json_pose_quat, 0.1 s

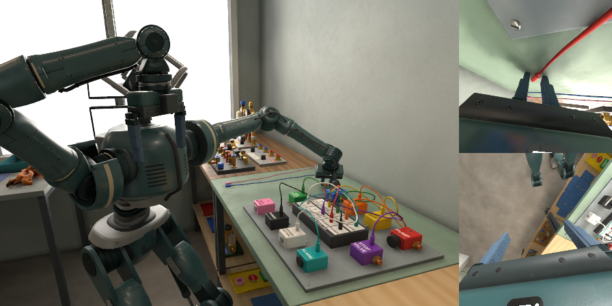R 300 -189 367, 0 0 -100, 0 100 0, 110. L 425 669 16, -23 57 -79, -93 -38 0, 23. Base. Camera 750 -601 519, -54 80 -27, 83 55 -3
{"right": {"position": [0.300, -0.189, 0.367], "rotation": [0.000, 0.000, 1.000, 0.001], "gripper": 0.110}, "left": {"position": [0.425, 0.669, 0.016], "rotation": [0.181, -0.785, 0.527, 0.270], "gripper": 0.023}, "base": [0.000, 0.000, 0.000]}

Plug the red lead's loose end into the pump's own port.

{"left": {"rotation": [0.180, -0.785, 0.528, 0.270]}}
